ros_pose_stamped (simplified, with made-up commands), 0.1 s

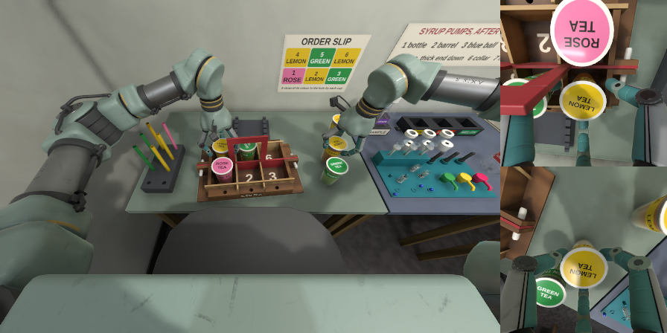R 492 -294 94, 11 8 -99, 10 -99 -7, 53, tips 0 -34 146, 30 17 146, -30 17 146. L 487 95 90, -9 -4 -100, -58 81 2, 75, tips 0 45 147, 40 -23 147, -39 -23 146. Base. Head 0 54. Camera 100 -2 513, 58 0 -81, 0 -100 0
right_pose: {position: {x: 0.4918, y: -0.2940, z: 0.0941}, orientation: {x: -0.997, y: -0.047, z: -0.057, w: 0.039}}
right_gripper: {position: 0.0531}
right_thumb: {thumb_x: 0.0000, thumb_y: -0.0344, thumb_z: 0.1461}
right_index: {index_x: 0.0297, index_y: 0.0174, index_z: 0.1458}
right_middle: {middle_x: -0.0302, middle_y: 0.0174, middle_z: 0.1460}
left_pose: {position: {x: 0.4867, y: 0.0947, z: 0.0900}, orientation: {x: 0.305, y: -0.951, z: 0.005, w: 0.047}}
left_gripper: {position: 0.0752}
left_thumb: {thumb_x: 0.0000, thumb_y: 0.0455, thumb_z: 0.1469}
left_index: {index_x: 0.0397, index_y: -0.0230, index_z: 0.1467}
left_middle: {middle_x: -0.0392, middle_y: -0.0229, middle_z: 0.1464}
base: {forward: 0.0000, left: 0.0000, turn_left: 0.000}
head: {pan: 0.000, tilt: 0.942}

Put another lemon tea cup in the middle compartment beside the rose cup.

right_pose: {position: {x: 0.4879, y: -0.2879, z: 0.1545}, orientation: {x: -0.997, y: -0.038, z: -0.057, w: 0.039}}
right_gripper: {position: 0.0380}
right_thumb: {thumb_x: 0.0000, thumb_y: -0.0243, thumb_z: 0.1436}
right_index: {index_x: 0.0152, index_y: 0.0092, index_z: 0.1409}
right_middle: {middle_x: -0.0165, middle_y: 0.0094, middle_z: 0.1415}
left_pose: {position: {x: 0.4859, y: 0.0948, z: 0.1148}, orientation: {x: 0.305, y: -0.951, z: 0.006, w: 0.047}}
left_gripper: {position: 0.0759}
left_thumb: {thumb_x: 0.0000, thumb_y: 0.0458, thumb_z: 0.1469}
left_index: {index_x: 0.0400, index_y: -0.0233, index_z: 0.1467}
left_middle: {middle_x: -0.0398, middle_y: -0.0234, middle_z: 0.1464}
base: {forward: -0.0001, left: 0.0001, turn_left: 0.000}
